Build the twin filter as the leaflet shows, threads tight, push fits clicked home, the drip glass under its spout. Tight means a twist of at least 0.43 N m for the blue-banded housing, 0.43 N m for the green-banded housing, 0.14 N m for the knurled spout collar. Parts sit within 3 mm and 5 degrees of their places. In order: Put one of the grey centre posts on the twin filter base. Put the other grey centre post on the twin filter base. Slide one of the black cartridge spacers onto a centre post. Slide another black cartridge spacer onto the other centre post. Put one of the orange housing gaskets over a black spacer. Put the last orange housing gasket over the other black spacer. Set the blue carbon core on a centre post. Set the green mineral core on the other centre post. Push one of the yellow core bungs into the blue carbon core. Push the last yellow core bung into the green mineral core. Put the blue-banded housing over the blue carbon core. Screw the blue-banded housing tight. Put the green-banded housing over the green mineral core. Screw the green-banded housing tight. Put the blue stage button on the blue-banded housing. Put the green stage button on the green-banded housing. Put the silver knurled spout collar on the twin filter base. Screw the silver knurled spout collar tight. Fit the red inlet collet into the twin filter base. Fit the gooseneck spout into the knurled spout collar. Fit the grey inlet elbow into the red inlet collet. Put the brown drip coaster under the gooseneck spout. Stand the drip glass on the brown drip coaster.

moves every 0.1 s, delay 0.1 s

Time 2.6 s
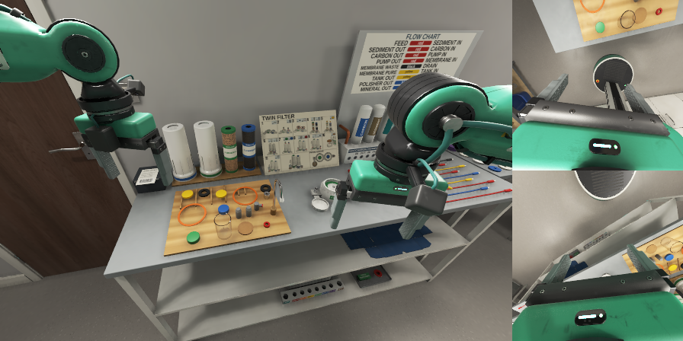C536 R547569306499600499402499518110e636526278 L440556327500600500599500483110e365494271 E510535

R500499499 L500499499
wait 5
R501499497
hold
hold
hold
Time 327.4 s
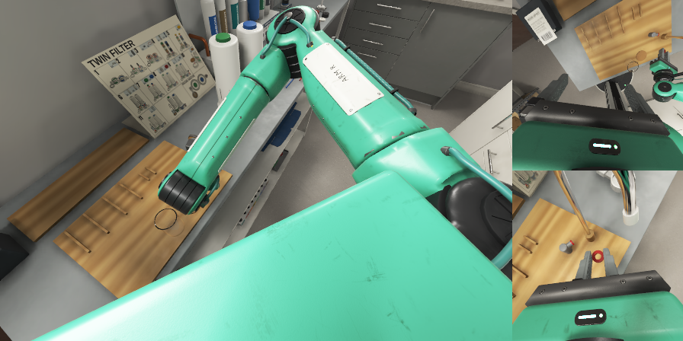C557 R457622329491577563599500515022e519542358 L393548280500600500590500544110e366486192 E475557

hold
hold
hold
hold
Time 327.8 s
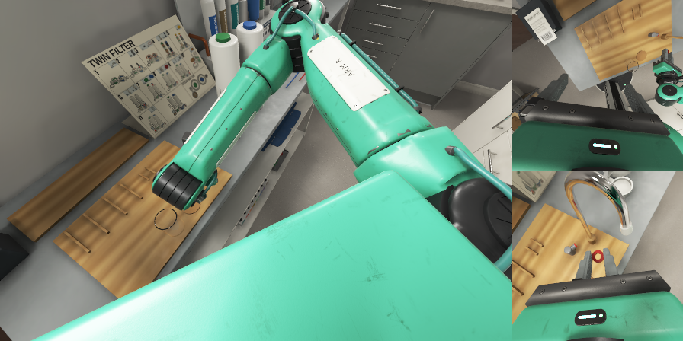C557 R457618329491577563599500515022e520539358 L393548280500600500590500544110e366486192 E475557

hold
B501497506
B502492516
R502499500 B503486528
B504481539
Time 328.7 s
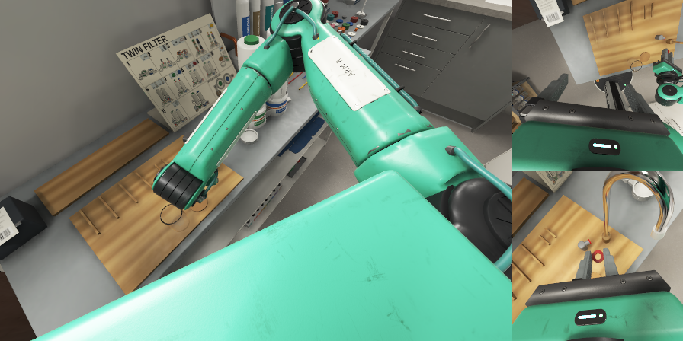C557 R457618330491577563599500515022e522539357 L393548280500600500590500544110e364486194 E475557

B510463578
B511463580
B511462581
B511462580
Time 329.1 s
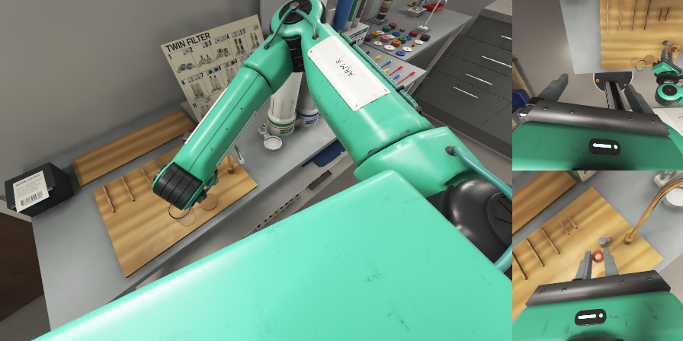C557 R457618330491577563599500515022e522539357 L393548280500600500590500544110e363486195 E475557

B510464576
B510466572
B508469565
B507473557
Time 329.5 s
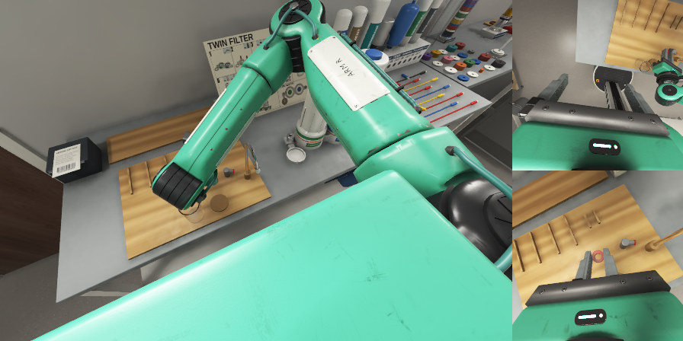C557 R457618330491577563599500515022e522539357 L393548280500600500590500544110e363486194 E475557

B506477548
B505482538
B503488527
B501494514
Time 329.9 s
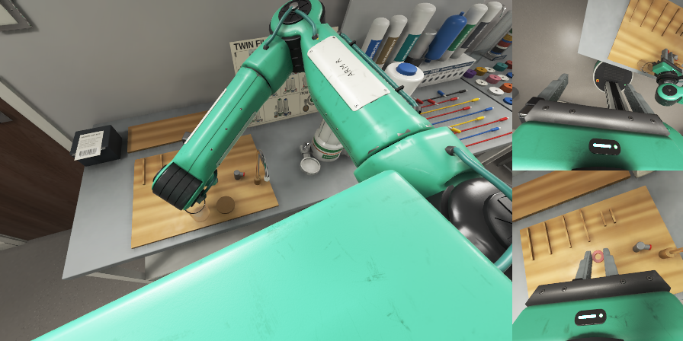C557 R457618329491577563599500515022e520539357 L393548280500600500590500544110e364486192 E475557

hold
hold
hold
hold
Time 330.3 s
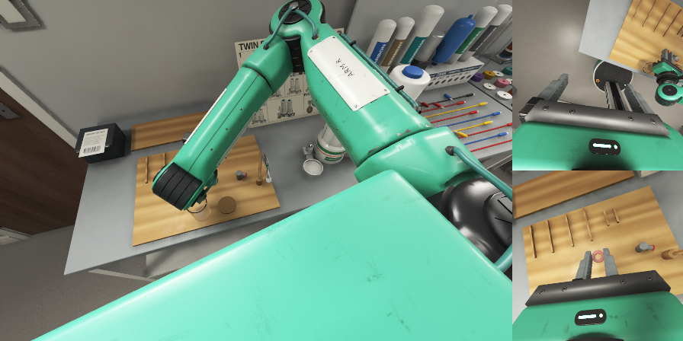C557 R457618330491577563599500515022e520539358 L393548280500600500590500544110e366486192 E475557

hold
hold
hold
hold
R503494504500499500500
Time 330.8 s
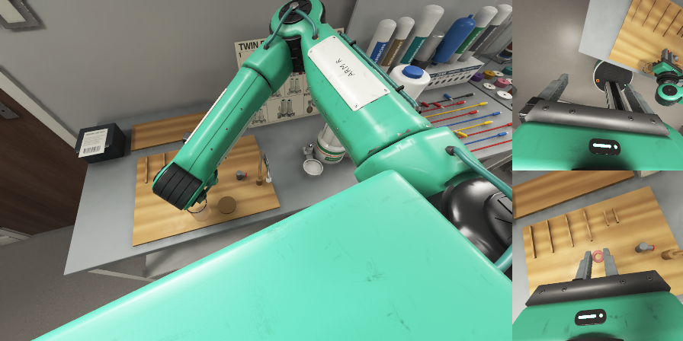C557 R457618330491577563599500515022e520539358 L393548280500600500590500544110e366486192 E475557

R506488511500498500500
R512477521500497501500
R516467529500496501500
R520459536500495500500e556468505
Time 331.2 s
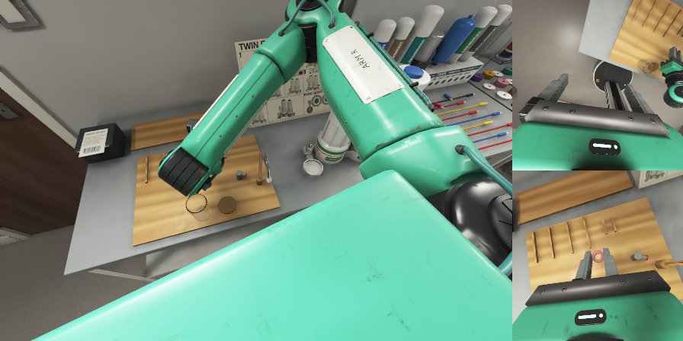C557 R460612336488577563598500518022e527535360 L393548280500600500590500544110e366486192 E475557

R523456540500494500500e564467501
R527456541500493500500e571471497
R530456540501493500500e572477492
R533457538501493500500
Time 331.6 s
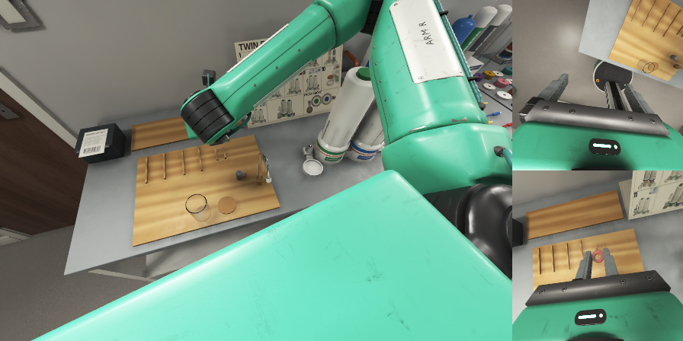C557 R469594353483577562596500527022e553522361 L393548280500600500590500544110e365486191 E475557

R537459536500492500500
R542462534500492500500
R546466531500492500500e573502473
R550470527500492500500
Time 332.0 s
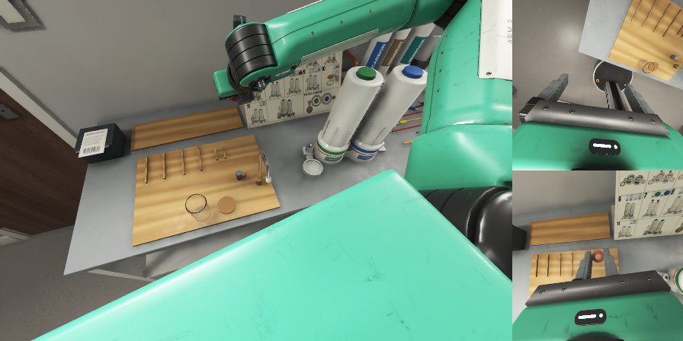C557 R485577368475577559593500538022e585518354 L393548280500600500590500544110e365486191 E475557

R554472524500492500500
R557477519500492499500
R559480517500492499500
R561483513500491499500e554532456
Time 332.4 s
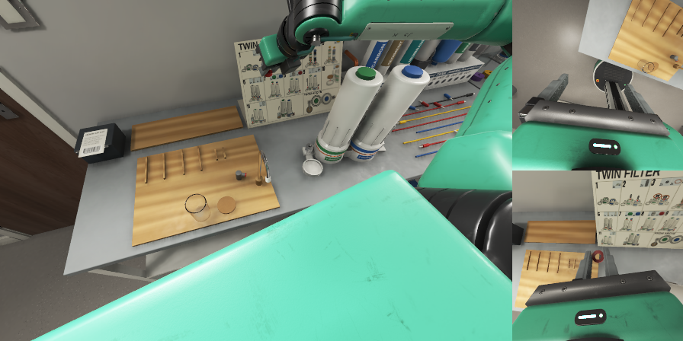C557 R507566378468577556587500549022e615525339 L393548280500600500590500544110e365486191 E475557

R562485511500491500500e548535454
R563488508500491500500e541538454
R563490506500492499500
R563491504500491499500
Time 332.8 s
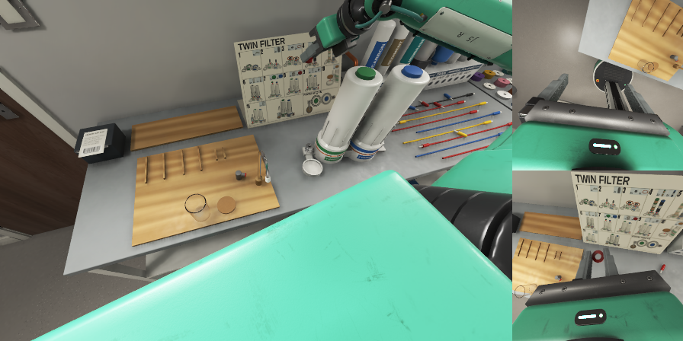C557 R533560383461576551580501560022e635540320 L392548280500600500590500544110e365486192 E475557

R563492503500491499500
R564494502500491500500
R564495500500492500500e510531470
R564496499500492499500e507529474
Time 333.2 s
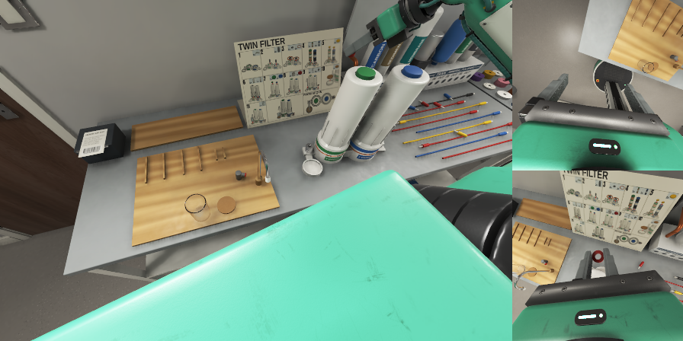C557 R560557385455576546572501569022e645555303 L392548281500600500590500544110e365486192 E475557

R564497498500491499500e504524479
R564498496500491499500e503519481
R565499493500492499500e502516484
R564500491500493499500e501514486
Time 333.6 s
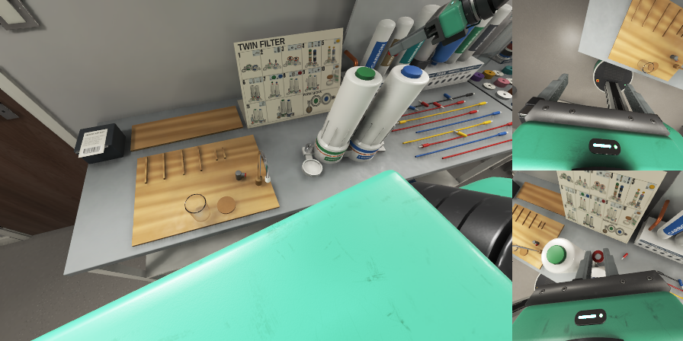C557 R584557385450576541564501577022e647567292 L392548281500600500590500544110e365486192 E475557

R562503488500493499500e500513489
R554510483500493499500
R545519479500493499500
R529535478499493499500e499520477
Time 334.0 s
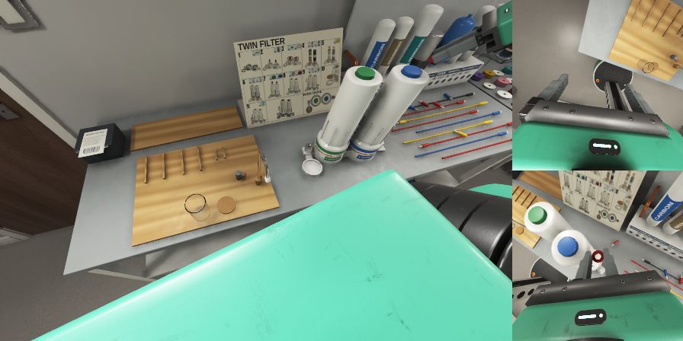C557 R613560379446576535555500584022e647573286 L392548281500600500590500544110e365486192 E475557

R514550480499493500500e497525473
R503560484500494500500e495527471
R498563487500494500500e495522473
R496563491e494521476
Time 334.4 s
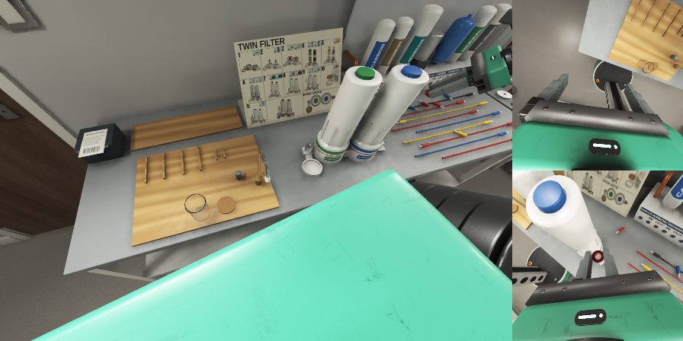C557 R619578373443576530547500588022e646583275 L392548281500600500590500544110e365486192 E475557

R496564493500498500500e493520478
R497562495e492519481
R498559496e492516485
R499548497e494513490
